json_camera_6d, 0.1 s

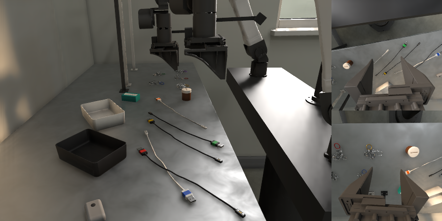R 43 -179 993, 4 93 37, -11 37 -92, 75. L 145 -104 658, 5 92 39, -9 39 -92, 75. Camera 335, -2 -92 -39
{"right": {"position": [0.043, -0.179, 0.993], "rotation": [0.993, 0.006, -0.115, -0.109, 0.371, -0.922], "gripper": 0.075}, "left": {"position": [0.145, -0.104, 0.658], "rotation": [0.995, -0.013, -0.099, -0.086, 0.392, -0.916], "gripper": 0.075}}

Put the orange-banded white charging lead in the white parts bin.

{"right": {"position": [0.043, -0.179, 0.993], "rotation": [0.993, 0.006, -0.115, -0.109, 0.371, -0.922], "gripper": 0.075}, "left": {"position": [0.145, -0.104, 0.658], "rotation": [0.995, -0.013, -0.099, -0.086, 0.392, -0.916], "gripper": 0.069}}
